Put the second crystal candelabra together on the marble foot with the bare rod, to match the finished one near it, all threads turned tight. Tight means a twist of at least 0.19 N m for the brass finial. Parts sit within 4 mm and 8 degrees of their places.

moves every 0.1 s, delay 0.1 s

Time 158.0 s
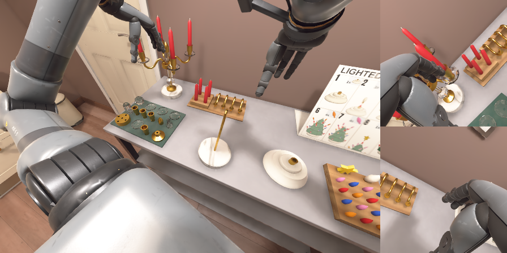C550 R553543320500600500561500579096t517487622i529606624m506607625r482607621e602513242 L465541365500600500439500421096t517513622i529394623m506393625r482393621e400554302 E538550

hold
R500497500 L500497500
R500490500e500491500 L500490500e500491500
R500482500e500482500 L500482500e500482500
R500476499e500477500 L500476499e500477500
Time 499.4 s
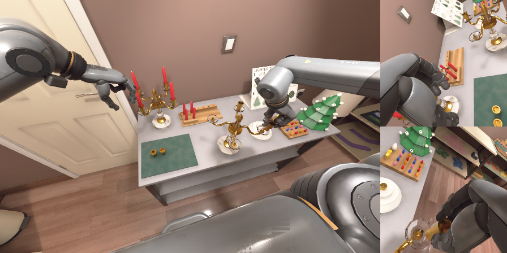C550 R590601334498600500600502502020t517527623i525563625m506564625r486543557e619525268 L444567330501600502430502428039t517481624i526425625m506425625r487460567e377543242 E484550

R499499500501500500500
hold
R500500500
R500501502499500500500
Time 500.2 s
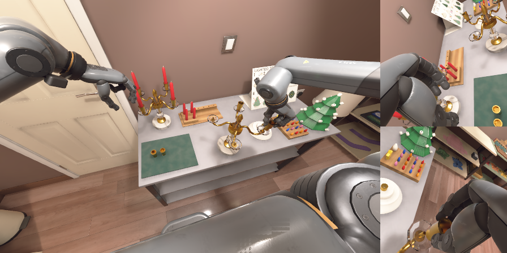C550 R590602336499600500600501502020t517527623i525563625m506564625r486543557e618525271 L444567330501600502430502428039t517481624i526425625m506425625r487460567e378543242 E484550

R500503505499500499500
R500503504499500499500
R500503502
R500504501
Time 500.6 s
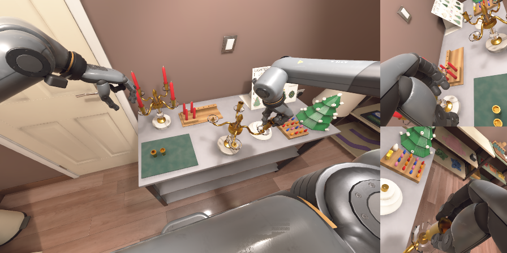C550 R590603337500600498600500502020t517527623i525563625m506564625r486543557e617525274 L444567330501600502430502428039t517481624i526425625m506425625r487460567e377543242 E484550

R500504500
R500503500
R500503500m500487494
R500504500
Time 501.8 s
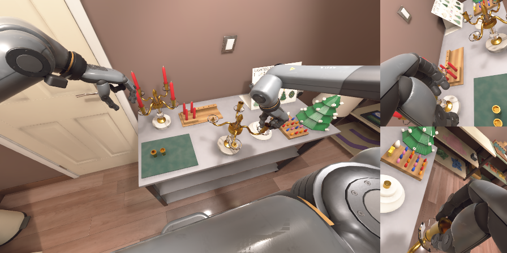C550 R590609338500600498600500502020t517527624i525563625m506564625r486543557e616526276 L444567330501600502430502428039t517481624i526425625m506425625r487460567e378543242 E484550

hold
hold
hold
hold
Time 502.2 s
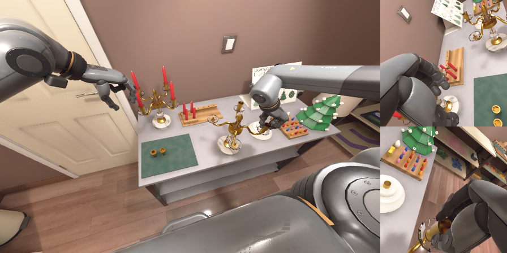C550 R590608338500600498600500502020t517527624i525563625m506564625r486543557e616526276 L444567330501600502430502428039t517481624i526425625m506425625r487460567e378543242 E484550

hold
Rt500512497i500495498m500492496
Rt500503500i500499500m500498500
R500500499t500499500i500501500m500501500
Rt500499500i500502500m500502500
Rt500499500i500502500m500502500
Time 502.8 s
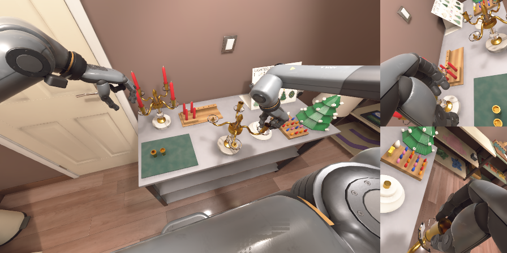C550 R590608338500600498600500502023t517525624i525564625m506565625r486543557e616526276 L444567330501600502430502428039t517481624i526425625m506425625r487460567e378543242 E484550

Rt500498500i500503500m500502500
Rt500494500i501508500m500507500r500499502
Rt500491500i501510500m500509500r500499505
R500500500t500495500r500499505
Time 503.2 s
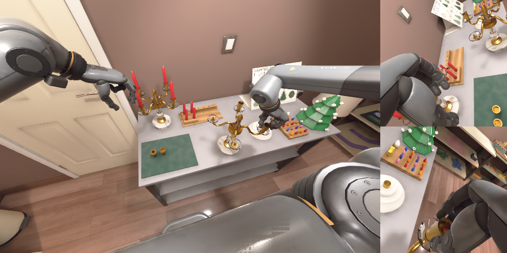C550 R590608338500600498600500502036t516520624i526572625m506572625r487542559e616526276 L444567330501600502430502428039t517481624i526425625m506425625r487460567e378543242 E484550

Rr500499506
Ri500501500r500499505
Rr500499504
hold
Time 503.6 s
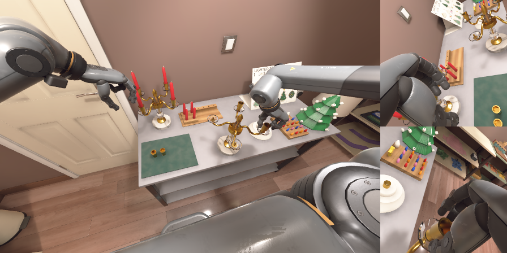C550 R590609338500600498600500502042t516518624i526576625m506575625r487540566e616526276 L444567330501600502430502428039t517481624i526425625m506425625r487460567e378543242 E484550

Rr500500501
R500497500r500500501
R500490500
R499483499499499500500
R495479499499496500500
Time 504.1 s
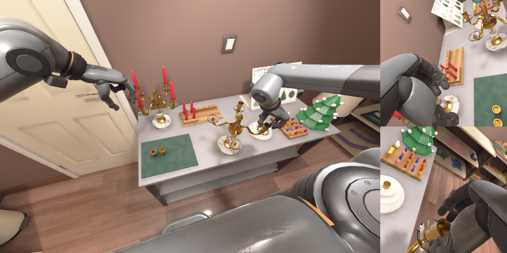C550 R590606338500600498600500502042t516518624i526576625m506575625r487540567e617525274 L444567330501600502430502428039t517481624i526425625m506425625r487460567e377543242 E484550

R488478498500492500500
R474479497501489500500
R461480495500487499500
R453483495500486499500
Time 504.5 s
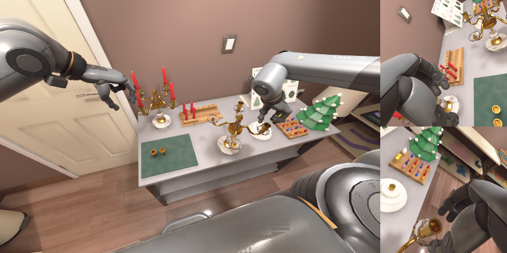C550 R581596337500600498599500515042t516518624i526576625m506575625r487540567e616524275 L444567330501600502430502428039t517481624i526425625m506425625r487460567e377543242 E484550

R449488495500486500500
R448493496500487500500
R448497496500487500500e478492533
R448500496500487501500
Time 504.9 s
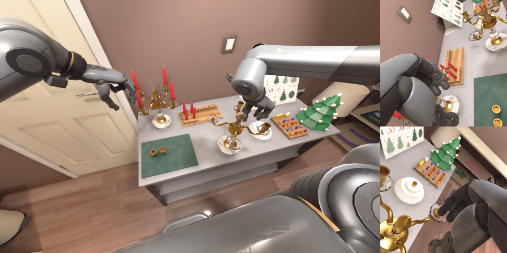C550 R559592335501600499594499535042t516518624i526576625m506575625r487540567e609522288 L444567330501600502430502428039t517481624i526425625m506425625r487460567e378543242 E484550

R448503496500486501500
R448507496500486500500
R448511497500486500500
R449514498500486501500
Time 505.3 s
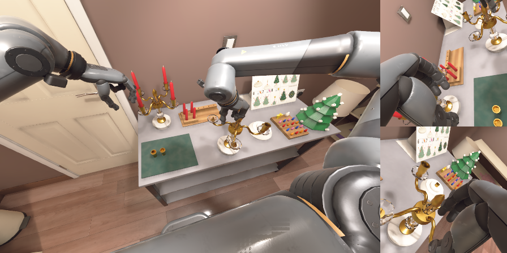C550 R537594333502600499584499554042t516518624i526576625m506575625r487540567e594520303 L444566330501600502430502428039t517481624i526425625m506425625r487460567e378543242 E484550

R450516497501487501500
R451519497501487501500e458505526
R453522498500486501500
R454524498500485500500
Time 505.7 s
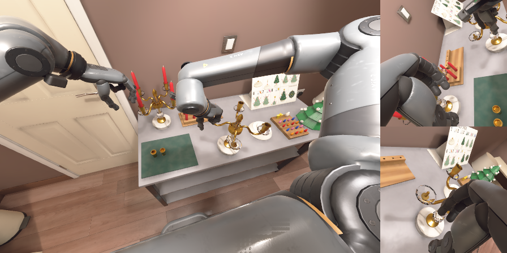C550 R515602332502600500572499570042t516518624i526576625m506575625r487540567e576523315 L444567330501600502430502428039t517481624i526425625m506425625r487460567e378543242 E484550

R455526498501486501500
R456529499501486501500
R458531499500485501500
R460532499500485501500
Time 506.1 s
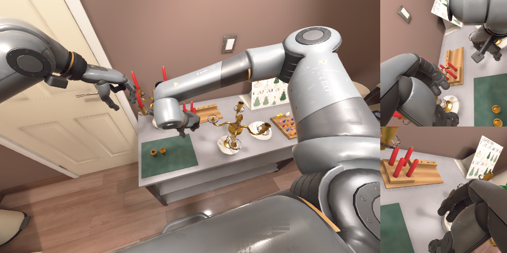C550 R495614332502600500555499583042t516518624i526576625m506575625r487540567e558531321 L444567330501600502430502428039t517481624i526425625m506425625r487460567e378543242 E484550

R461534499501485501500
R462536500501485501500
R464537500501484501500
R468537501501484501500
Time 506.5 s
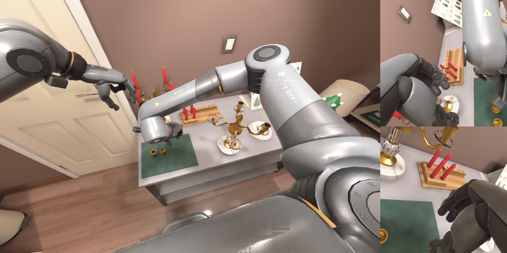C550 R478629331501600501535499594042t516518624i526576625m506575625r487540567e543540322 L444567330501600502430502428039t517481624i526425625m506425625r487460567e378543242 E484550

R473534501501484501500
R482527502501487501500
R491518502500491501500
R497509502500495501500
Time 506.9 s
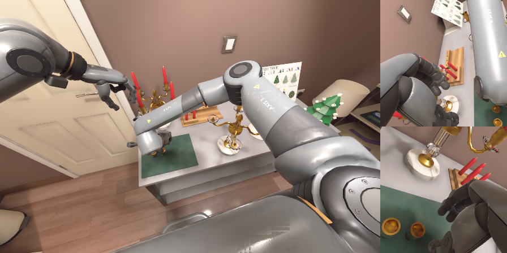C550 R468642331501600502514498599042t516518624i526576625m506575625r487540567e537547321 L444567330501600502430502428039t517481624i526425625m506425625r487460567e378543242 E484550

hold
hold
hold
R497507502t500502500i500499500m500499500
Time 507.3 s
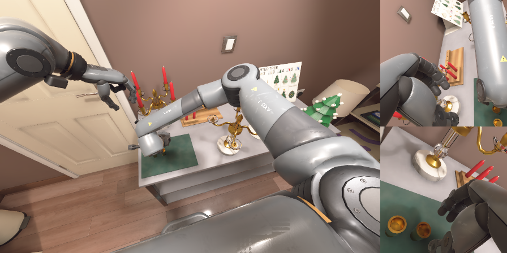C550 R467644332500600502511498599042t516518624i526576625m506575625r487540567e537547321 L444567330501600502430502428039t517481624i526425625m506425625r487460567e378543242 E484550

R494515503t501507499i500497500m500497499r500500499
R493520504t500503500m500498500r500501500
R493521504t500506499i500497499m500497499r500500499
R495520503t500499500i500499500m500499500r500500501
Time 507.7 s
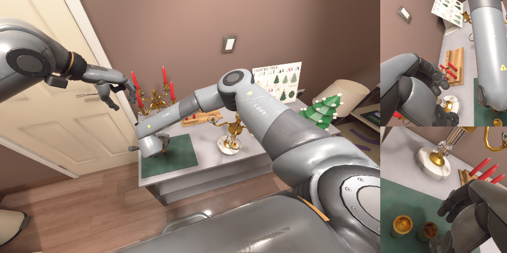C550 R464650333500600502512498599035t517522624i526573625m506573625r487541566e533553320 L444567330501600502430502428039t517481624i526425625m506425625r487460567e378543242 E484550

R498517501m500501500
R500514500i500501500m500501500
R500510500
R500505500t500499500
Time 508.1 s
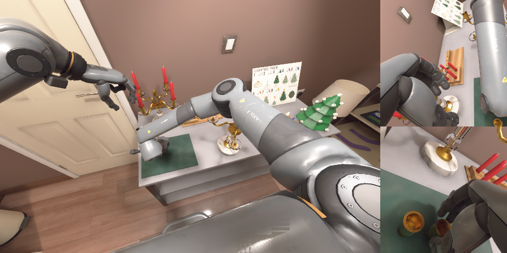C550 R464657334500600502511498599035t517521623i526573625m506573624r487540567e531557319 L444567330501600502430502428039t517481624i526425625m506425625r487460567e378543242 E484550

hold
hold
hold
Rt500505500i500496500m500496500
hold
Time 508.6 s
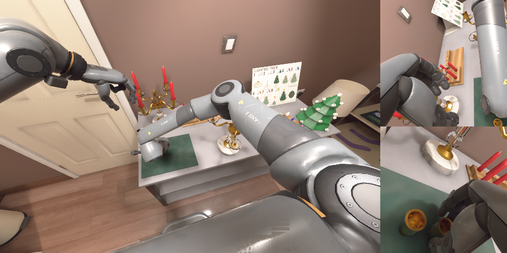C550 R464658334500600502511498599035t517521623i526572624m506573624r487540567e531557319 L444567330501600502430502428039t517481624i526425625m506425625r487460567e378543242 E484550

Rm500496500
Rt500504500i500496500m500496500
Rm500496500
Rt500504500i500496500m500496500
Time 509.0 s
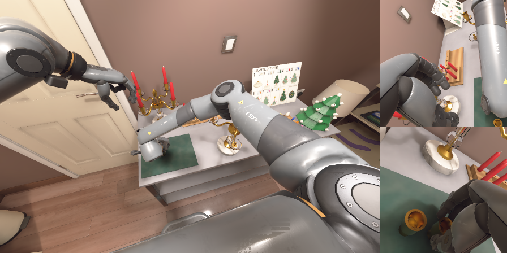C550 R464658333500600502511498599025t517526624i525567624m506568624r487540567e531557319 L444567330501600502430502428039t517481624i526425625m506425625r487460567e378543242 E484550

Rt500499500i500496500m500501500
Ri500496500m500501500
Rt500501500i500501500m500499500
Rt501509498i500499499m500496499r500500498
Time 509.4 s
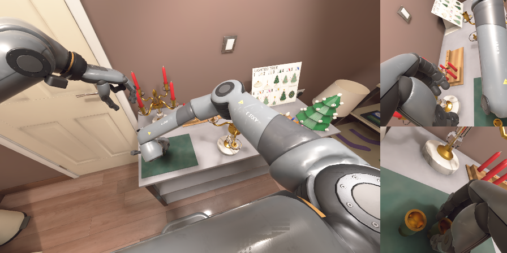C550 R464658334500600502511498599025t517525624i525564625m506568625r487540567e531557319 L444567330501600502430502428039t517481624i526425625m506425625r487460567e378543242 E484550

Rt501513497i500498499m500494498r500500497
Rt500509498m500496499
Rt500509498i500496499m500495498r500500497
Rt500511498i500495499m500494498r500500497
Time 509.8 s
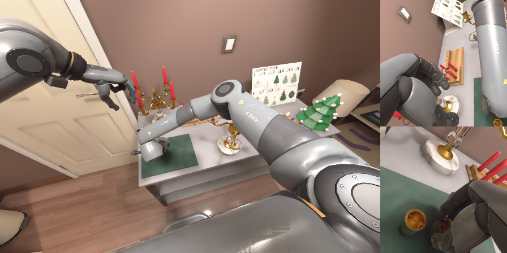C550 R464658334500600502511498599022t517528623i525565624m506567625r487540564e531557319 L444567330501600502430502428039t517481624i526425625m506425625r487460567e378543242 E484550

Rt501512497i500494499m500493498r500500497
Rr500500497
Rt501513497m500492498r500500497
R500498500m500492497
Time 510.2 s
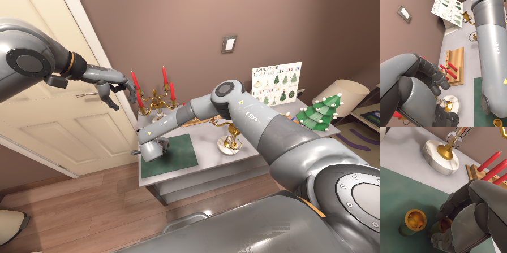C550 R464658334500600502511498599021t517528623i525564624m506567625r487540560e531557319 L444567330501600502430502428039t517481624i526425625m506425625r487460567e378543242 E484550

R500494500t501513496i500494498r500501497
R501487500t501514496
R503479501m500492497
R510472503500500499500t502515496r500501499
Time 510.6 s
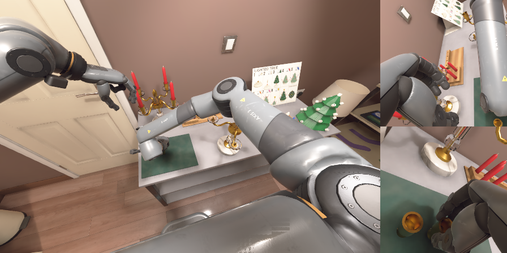C550 R464653334500600502511498599021t517528623i525564624m506567625r487541557e533553320 L444567330501600502430502428039t517481624i526425625m506425625r487460567e378543242 E484550

R521467506t502517495i499493498m500491496
R531465508m500490496r500501499
R536465509
R537465510500500499500
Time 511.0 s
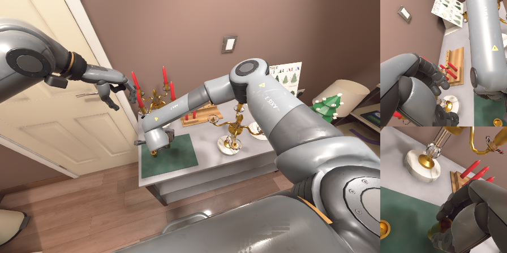C550 R476638337500600502511498599020t517528623i525564624m506566624r486543556e546541322 L444567330501600502430502428039t517481624i526425625m506425625r487460567e378543242 E484550

R538465510
R538465510499500498500
R537465510
R537465510
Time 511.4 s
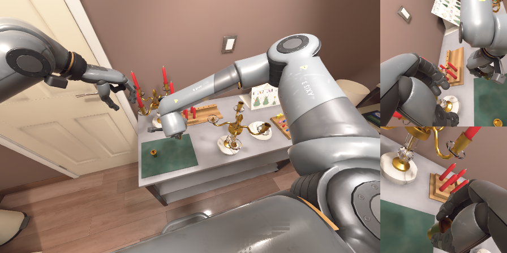C550 R492623341502600501511499599020t517528623i525564624m506566624r486543556e564528319 L444567330501600502430502428039t517481624i526425625m506425625r487460567e378543242 E484550

R538465510
R539466511500500499500
R540468511
R541471512
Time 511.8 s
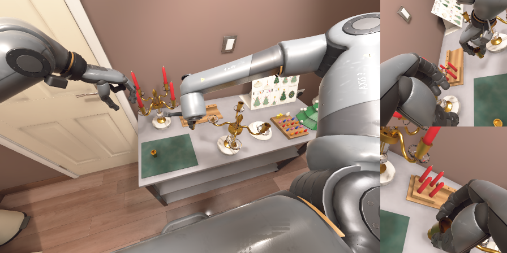C550 R509608345502600501511498599020t517528623i525564624m506566624r486543556e584520310 L444567330501600502430502428039t517481624i526425625m506425625r487460567e377543242 E484550

R542474514499500498500
R543481516
R544490518
R537499516
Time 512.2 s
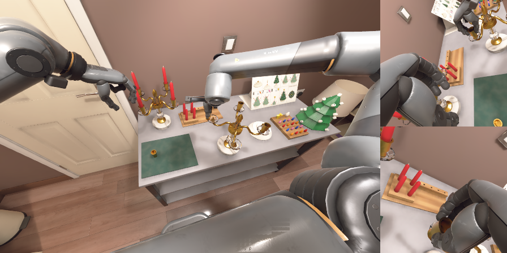C550 R528600352504600500511499599020t517528623i525564624m506566624r486543556e601520297 L444567330501600502430502428039t517481624i526425625m506425625r487460567e378543242 E484550

R527503512
R515504507
R505502503
hold
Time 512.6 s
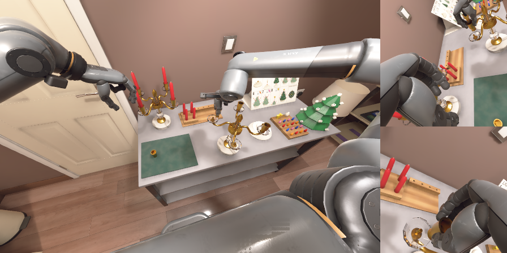C550 R536601356504600500511499599020t517528623i525564624m506566624r486543556e605521292 L444567330501600502430502428039t517481624i526425625m506425625r487460567e377543242 E484550

hold
hold
R495501500501500499500
R489502500
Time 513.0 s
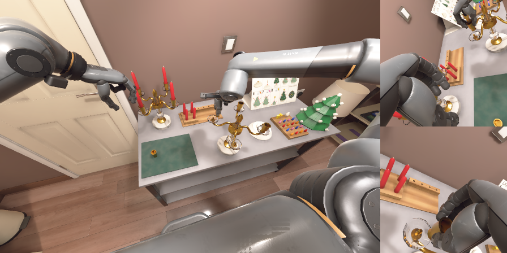C550 R535602356504600501511499599020t517528623i525564624m506566624r486543556e604521293 L444567330501600502430502428039t517481624i526425625m506425625r487460567e377543242 E484550

R487502500500500498500e487495512
R488502500
R493501500
R498500500
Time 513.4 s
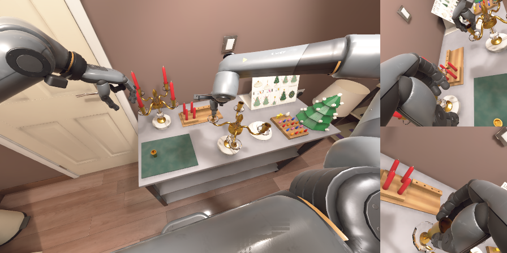C550 R530602356506600501511499599020t517528623i525564624m506566624r486543556e600520297 L444567330501600502430502428039t517481624i526425625m506425625r487460567e378543241 E484550

hold
hold
hold
R500502500
